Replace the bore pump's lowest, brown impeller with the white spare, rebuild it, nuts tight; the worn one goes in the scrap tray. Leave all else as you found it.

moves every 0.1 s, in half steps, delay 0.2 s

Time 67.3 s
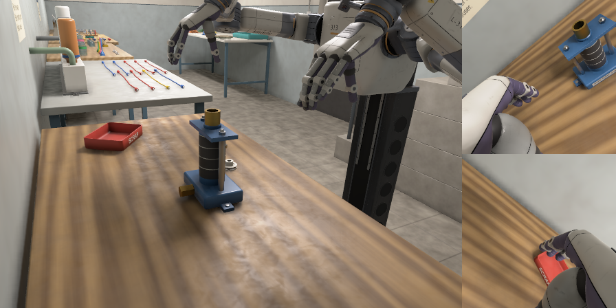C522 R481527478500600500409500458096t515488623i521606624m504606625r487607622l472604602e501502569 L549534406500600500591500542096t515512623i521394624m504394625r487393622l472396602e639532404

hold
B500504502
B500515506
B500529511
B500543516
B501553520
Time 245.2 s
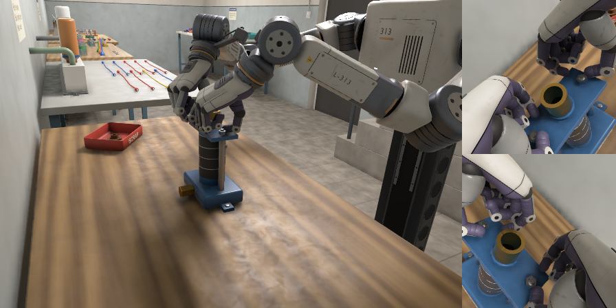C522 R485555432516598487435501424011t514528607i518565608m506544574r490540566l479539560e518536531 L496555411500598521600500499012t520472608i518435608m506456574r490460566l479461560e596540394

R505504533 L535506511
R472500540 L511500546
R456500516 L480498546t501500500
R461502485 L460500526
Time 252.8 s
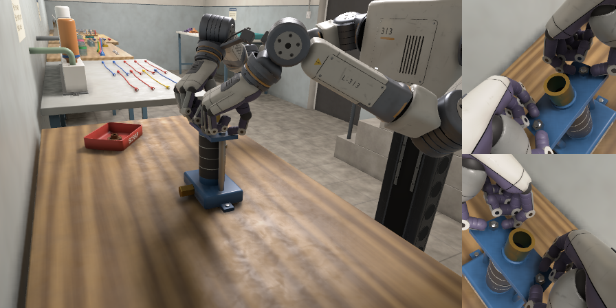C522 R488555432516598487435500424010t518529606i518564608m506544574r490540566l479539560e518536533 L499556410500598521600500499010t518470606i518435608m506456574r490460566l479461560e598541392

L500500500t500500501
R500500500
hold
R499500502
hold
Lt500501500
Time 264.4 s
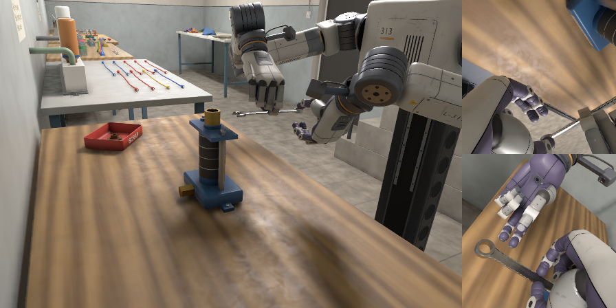C522 R524551433499600499533500405002t517534606i518557608m507544564r490543557l478542552e517533531 L541549428466506594499400506027t515474624i524432625m506432625r490460566l478461560e637538366

L483502545
L489502526
L496502509
hold
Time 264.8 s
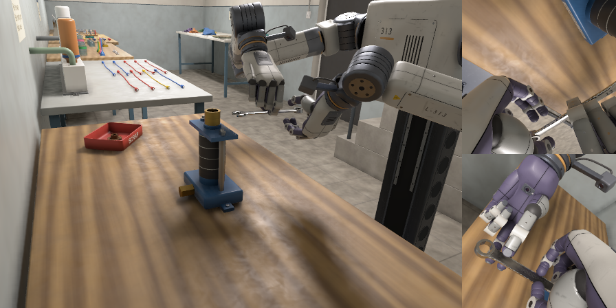C522 R524551433499600499533500405002t517534606i518557608m507544564r490543557l478542552e517533531 L538550437462506592500400506027t515474624i524432625m506432625r490460566l478461560e633539367

hold
hold
Lt500496500i500504500m500504500
hold
Li500504500m500504500
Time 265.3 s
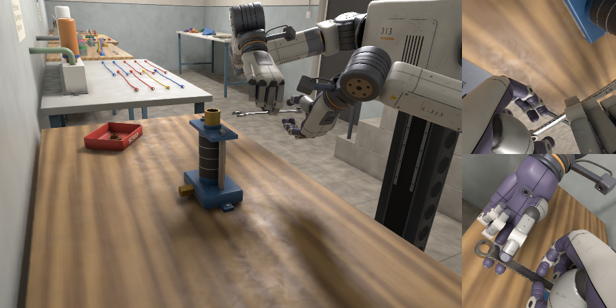C522 R524551433499600499533500405002t517534606i518557608m507544564r490543557l478542552e517533531 L537550438462506592500400506027t515474624i524432625m506432625r490460566l478461560e632539368

Lt500497500i500504500m500504500
Li500504500m500504500
Lt500498500i500505500m500504500
Lt500497500i500505500m500504500
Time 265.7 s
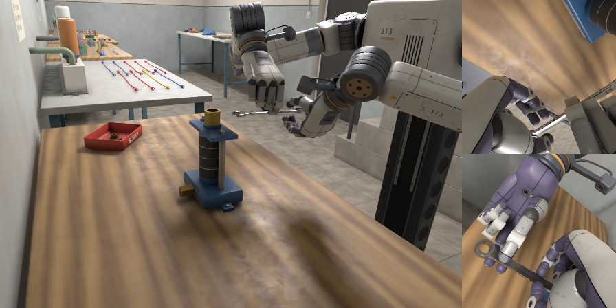C522 R524551433499600499533500405002t517534606i518557608m507544564r490543557l478542552e517533531 L538550438462506592500400506017t515469624i524437625m506437625r490460566l478461560e632539368

Li500505500m500504500
Lt500497500i500505500m500504500
Lt499497500i500505500m500504500
Lt499497500i500505500m500504500
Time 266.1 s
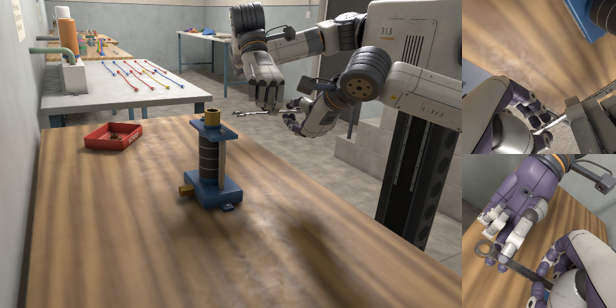C522 R524551433499600499533500405002t517534606i518557608m507544564r490543557l478542552e517533531 L538550438462506592500400506008t516466624i524444625m506442625r490460566l478461560e632539368

Lt500497500i500504500m500505500
Lt501494498i499504498m500503498
Lt503477490i497511494m499509494r500500498l501500498
Lt505463480i495518491m499515490r500500497
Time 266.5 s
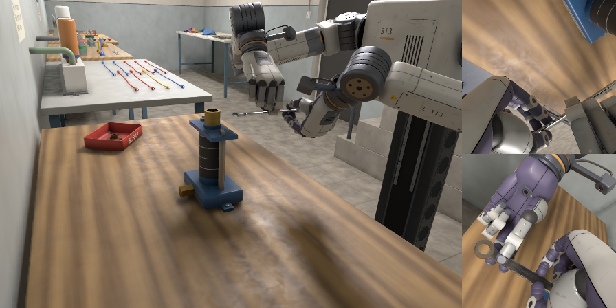C522 R524551433499600499533500405002t517534606i518557608m507544564r490543557l478542552e517533531 L538550438462506592500400506002t515465624i524448626m506447626r490460566l478461560e632539368

Lt506460476i494521489m499518489r500500497l501500497
Lt506461477r500500497
Li495522488r500500497l501500497
Lr500500497
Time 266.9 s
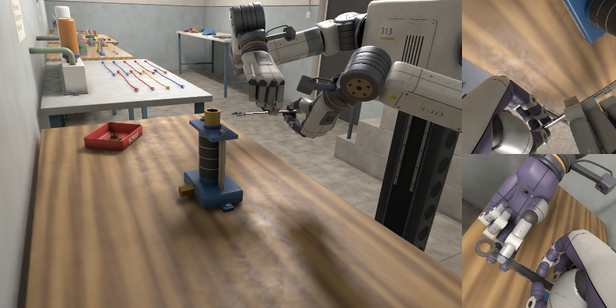C522 R524551433499600499533500405002t517534606i518557608m507544564r490543557l478542552e517533531 L537550438462506592500400506000t514461623i523448625m505448624r490460563l479461557e632539368

Lm499518489r500500497l500500498
Lr500499497l500500498
Ri501497498
Rt500501500i500499500 Lr500499498l500499498
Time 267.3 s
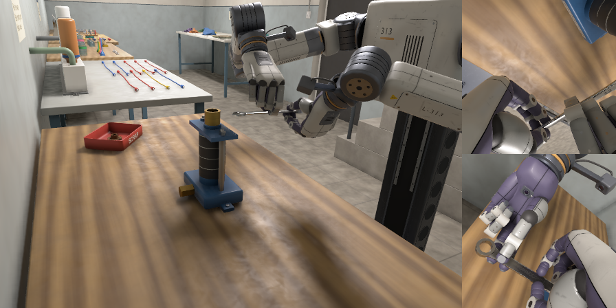C522 R524551433499600499533500405002t517534606i518557608m507544564r490543557l478542552e517533531 L537550438462506592500400506000t514461623i523448625m506448624r490460559l479461554e632539368

R500498500t500499500i500501500
R500496500t500496500i499503500
R500490500t500494500i500505499 Li495522488r499499499l500499499
R500468500t500493500i499509500m500499505r500500502l500500502
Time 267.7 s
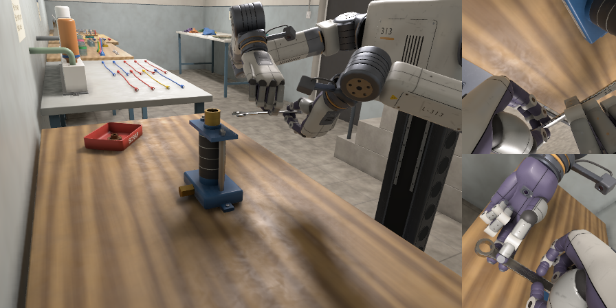C522 R524550433499600499533500405003t517533606i518558608m507544564r490543557l478542552e517533531 L538550438462506592500400506000t515461623i523448625m506448624r490459557l479460552e632539368

R496444500501504498500t500496500i499507500m500500506r501497504l501498505
R483434499502516496500t500499500m500500506r500499503l500499503 L500498500
R467440501505530493500m500500505r500500502l500500503
R458454501506538492500m500500504r500500502l500500502
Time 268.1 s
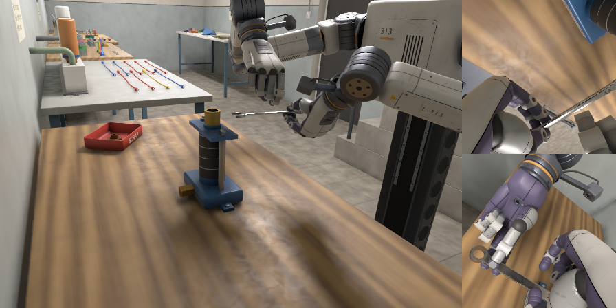C522 R523543433500600499531499405014t517526606i517567608m507544569r490541560l478540556e516530529 L538550438462506592500400506000t515461623i523448625m506448624r490458556l478459551e632539368

R458468501504538491500
R472484499502526494500r500500502 Le500470489
R489492500r500500502l501500501 Le502442479
Rr500500502e498492504 Le503428477
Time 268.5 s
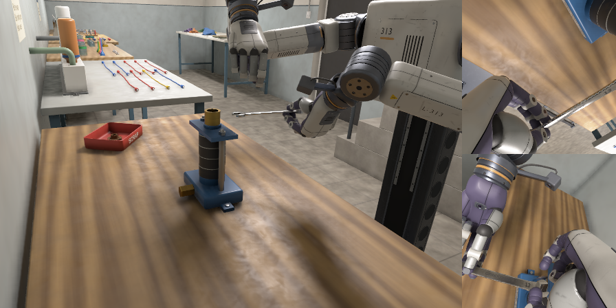C522 R516535433506600502507501400014t517526606i517567608m507544574r490541563l478540558e515524529 L538550438462506592500400506000t515461623i523448625m506448624r490458556l478459551e632539368

Rr500500502l500499501 Le502428481
Rl500499501 L500500500e500426485
Rr500499501 Le498432490
Le496434494
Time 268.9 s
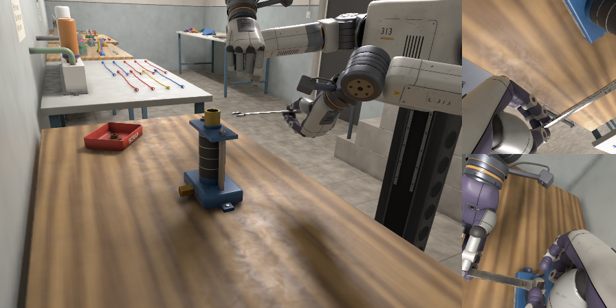C522 R515534433506600502505502400014t517526606i517567608m507544574r490541565l478539559e515522529 L538550438462506592500400506000t515461623i523448625m506448624r490458556l478459551e633527364

Le495432496
Re501506498 Le494434499
Le492434503
Le491434507
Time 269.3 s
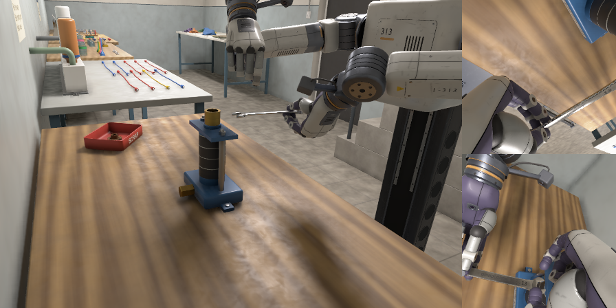C522 R515534433506600502505502400014t517526606i517567608m507544574r490540566l478539560e515523529 L538550438462506592500400506000t515461623i523448625m506448624r490458556l478459551e632514362

Le490438509
Le489442510
Le487440514
Le487444516
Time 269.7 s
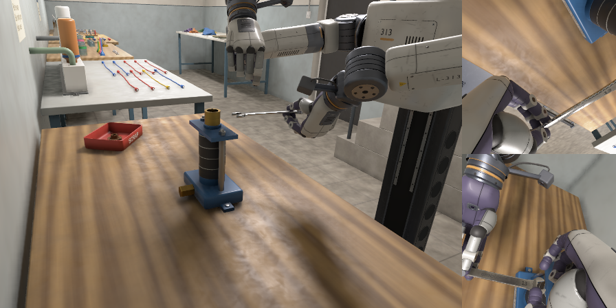C522 R515534433506600502505502400014t517526606i517567608m507544574r490540566l478539560e515523529 L538550438462506592500400506000t515461623i523448625m506448624r490458556l478459551e630501363

R488494502501510498500 L492496514498496499500
R471484501502524494500 L478492536497492497500e468478519
R458478501503536493500 L463488567497486492500e449484528
R455474503504540491500 L449484587498482490500e432480541
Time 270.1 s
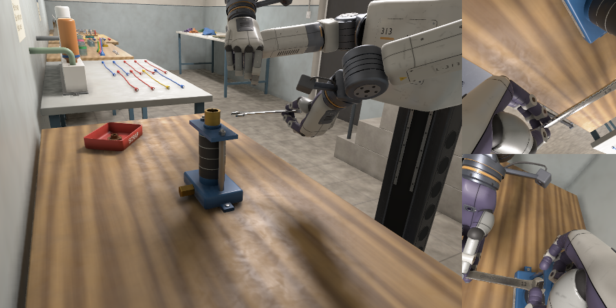C522 R514533433507600502501502400014t517526606i517567608m507544574r490540566l478539560e515523529 L537549439461506592499400506000t515461623i523448625m506448624r490458556l478459551e627491366

R455474503504540491500 L444484589499474491500e428470550
R455474503503540493500 L443488578501466494500e431448564
R456476501505540493500 L449494558499460497500e438426578
R458474501505540493500 L453500543498458499500e445412592
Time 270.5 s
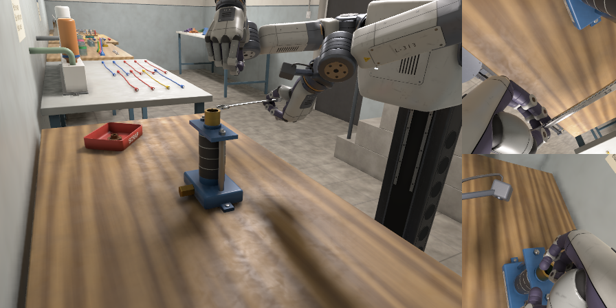C522 R505528434514599502475505403014t517526606i517567608m507544574r490540566l478539560e514519528 L526547455449510585492401507000t515461623i523448625m506448624r490458556l478459551e615487374

R458474501504540491500 L455502533500458500500e449408609
R458474501504540491500 L452504525500458500500e449410628
R455476503504538491500 L449504522500458500500e454424637
R455474503505538493500 L450504520500460500500t507463478r500499500l500499500e460440638
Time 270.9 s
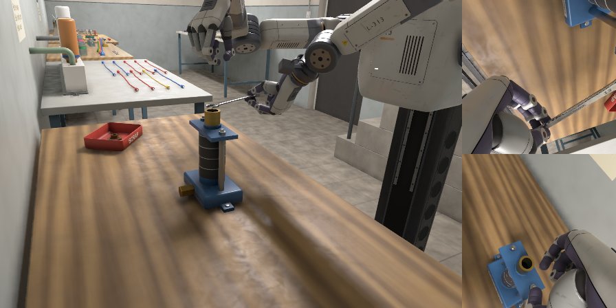C522 R497523434520598500450510414014t517526606i517567608m507544574r490540566l478539560e514513526 L516547463427510568490401505000t515461623i523448625m506448624r490458556l478459551e603471391

R457476503505540493500 L459504515500466500500e471462618
R460474502505540493500 L468500513500474500500e482476588
R465478500503534493500 L482500507500484500500e490488552
R472484499502526494500
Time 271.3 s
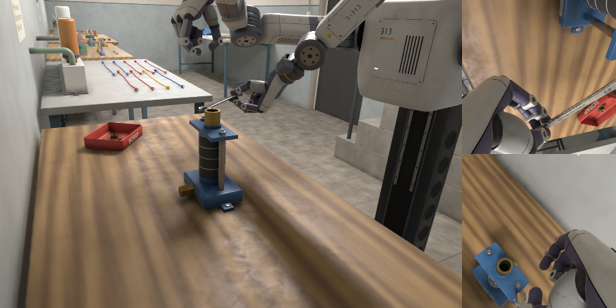C522 R489518435525597497430516431014t517526606i517567608m507544574r490540566l478539560e515508523 L506548466413510548489401502000t515461623i523448625m506448624r490457556l478458551e596459416

R481490498502516496500
R487494501503510499500
R493496501500506500500
hold
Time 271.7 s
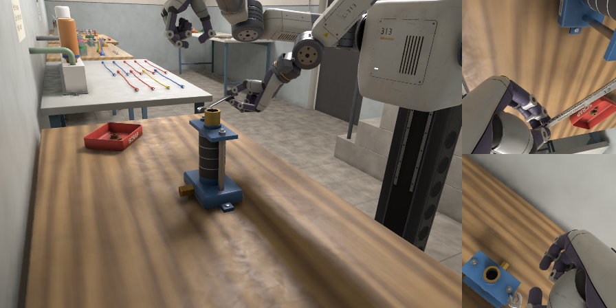C522 R484515434529596494420520443014t517526606i517567608m507544574r490540566l478539560e516504520 L504548466411510544489401501000t515461623i523448625m506448624r490457556l478458551e594458423

L500500500
hold
hold
L512500492501506503500
L527500483504514506500
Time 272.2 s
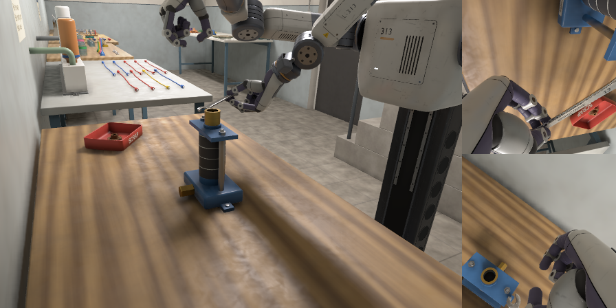C522 R483515435528596494419520445014t517526606i517567608m507544574r490540566l478539560e516503519 L504548466411510544489401501000t515461623i523448625m506448624r490457556l478458551e594458423

L535500474504524506500
L538502468505532504500
L534500467501534503500m498517490
L529500469499532502500
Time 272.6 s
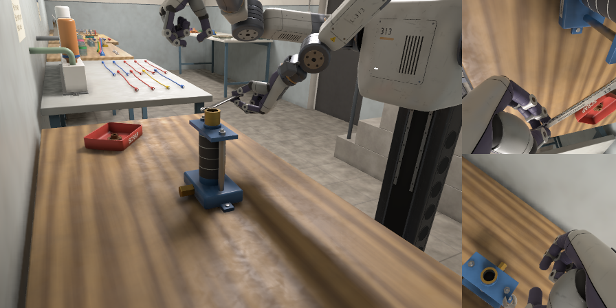C522 R483515435528596493419520445014t517526606i517567608m507544574r490540566l478539560e516503520 L509548464414507551492400500000t515461623i523448625m506448624r490457556l478458551e597461411

L519498476500524500500
L513500484500518500500
L508500492
hold
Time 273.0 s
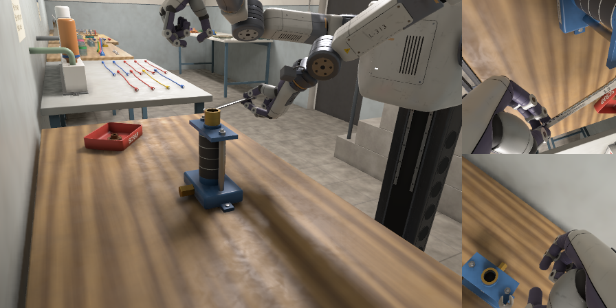C522 R483515434528596494419520445014t517526606i517567608m507544574r490540566l478539560e516503519 L515548458427506568493400501000t515461623i523448625m506448624r490457556l478458551e604473389

hold
hold
L502510494500506500500
L505520489500510500500t506464479m498516490
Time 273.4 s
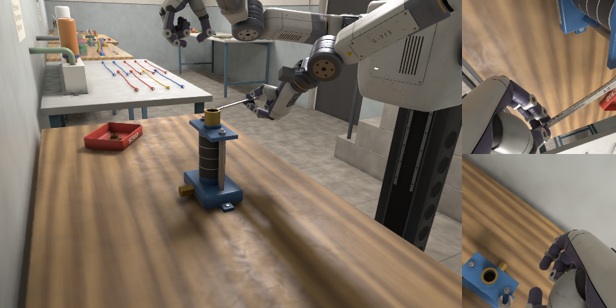C522 R483515435528596494419520445014t517526606i517567608m507544574r490540566l478539560e516503519 L516548458430506571493400501000t515461623i523448625m506448624r490457556l478458551e606477385

L506526485500512500500
L507522488500512500500
L505514493
Lt506465480
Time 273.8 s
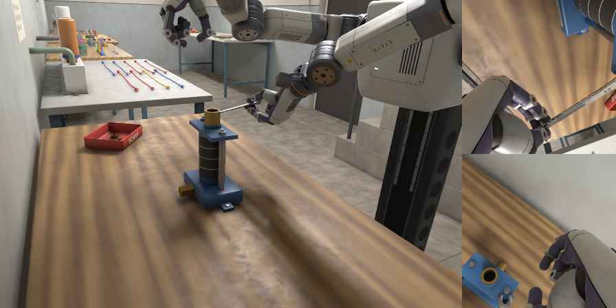C522 R483515434528596494419520445014t517526606i517567608m507544574r490540566l478539560e516503519 L517551456434506575493400502000t515461623i523448625m507448624r490457556l478458551e606483381

hold
hold
hold
L504496491500510500500
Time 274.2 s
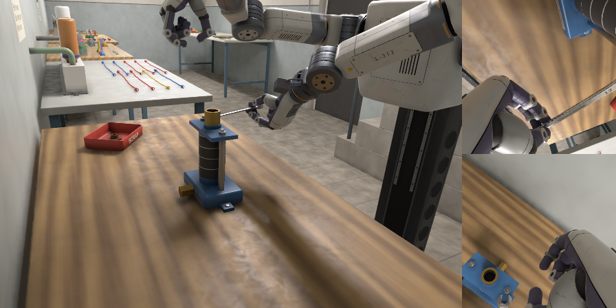C522 R483515435528596494419520445014t517526606i517567608m507544574r490540566l478539560e516503519 L517553455436506577493400502000t515461623i523448625m507448624r490457556l478458551e607486379

L511494481500520500500e525560463
L514496467500528500500e532576457
L516498459500532500500e528570466
L513498464502530501500e520550478
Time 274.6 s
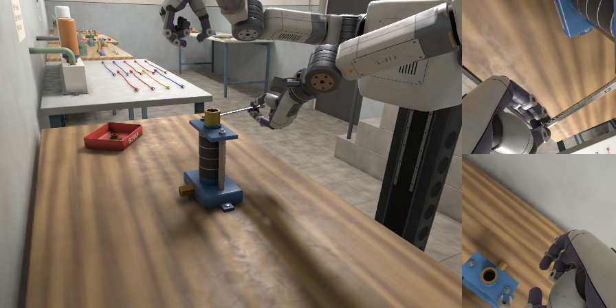C522 R483515435528596493419520445014t517526606i517567608m507544574r490540566l478539560e516503519 L519552453443507582493400503000t515461623i523448625m507448624r490457556l478458551e609491376

L510498476502522501500e512534488
L505500489e504516495
L502500496500504500500
L500500500
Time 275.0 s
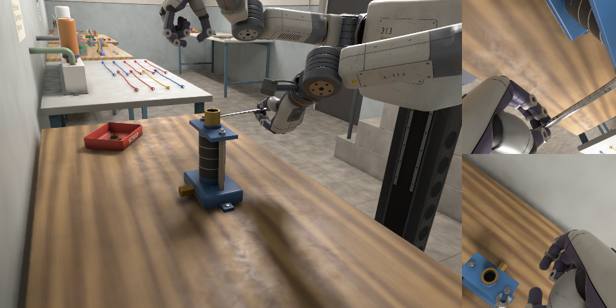C522 R483515434528596494419520445014t517526606i517567608m507544574r490540566l478539560e516503520 L522552447458506591493400503000t515461623i523448625m507448624r490457556l478458551e613502371

hold
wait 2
L496502505499494502500
L492504508499488502500
L491504505
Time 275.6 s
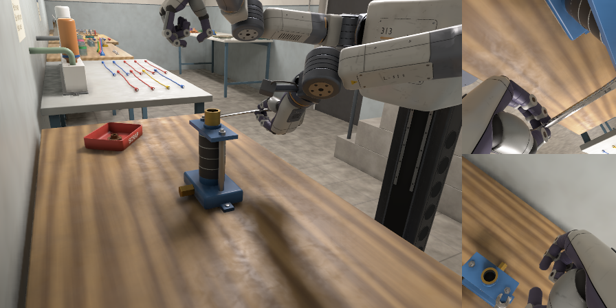C522 R483515434528596494419520445014t517526606i517567608m507544574r490540566l478539560e516503520 L522552447459506591493400503000t515461623i523448625m507448624r490457556l478458551e613503371

L494500499
L493500497
L492500499
L493500501
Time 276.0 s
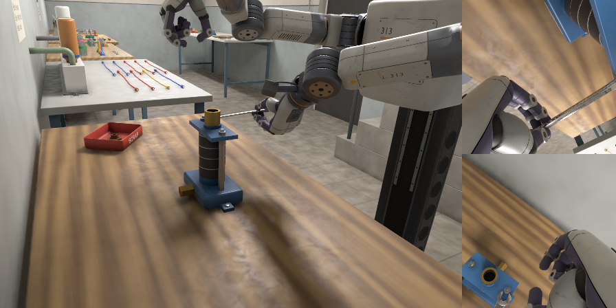C522 R483515435528596494419520445014t517526606i517567608m507544574r490540566l478539560e516503520 L521552448454506589494400504000t515461623i523448625m507448624r490457556l478458551e613502372

L493498501
L493498495
L494500489500502500500
L494500484
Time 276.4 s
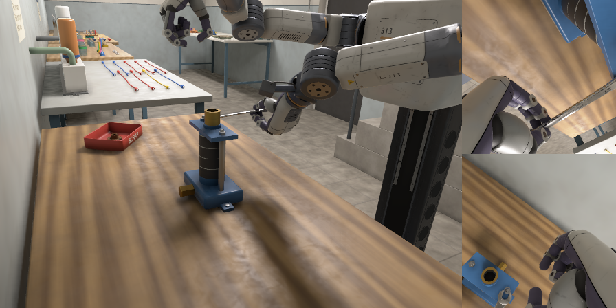C522 R483515435528596494419520445014t517526606i517567608m507544574r490540566l478539560e516503520 L520552448454506589494400504000t515461623i523448625m507448624r490457556l478458551e612502372

L493500482
L488500482499500502500
L486500483
L485500485499500502500
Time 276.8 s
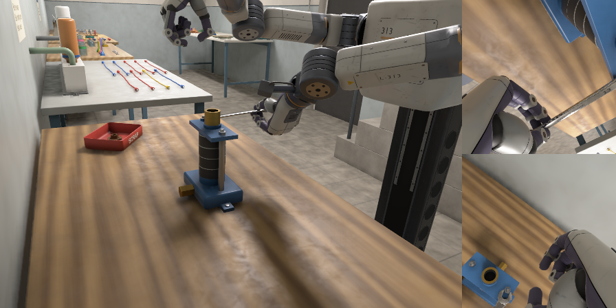C522 R483515435528596493419520445014t517526606i517567608m507544574r490540566l478539560e516503520 L520552447456506590493400504000t514461623i523448625m507448624r490457556l478458551e612503372

hold
hold
L492498494
L500498500
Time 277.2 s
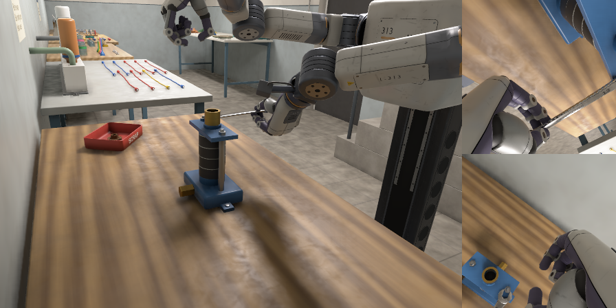C522 R483515435528596493419520445014t517526606i517567608m507544574r490540566l478539560e516503520 L520553447458506590494400504000t514461623i523448625m507448624r490457556l478458551e612504372

L507500505
L512500507
L511500509
R502498501
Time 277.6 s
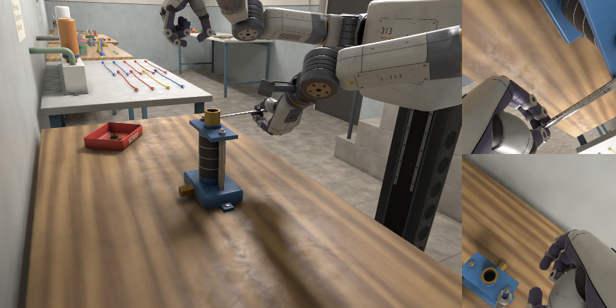C522 R483515434528596494419520445014t517526606i517567608m507544574r490540566l478539560e516503520 L520552447456506590494400504000t515461623i523448625m507448624r490457556l478458551e613503371

hold
hold
L498500504500496500500
L496500509501492498500
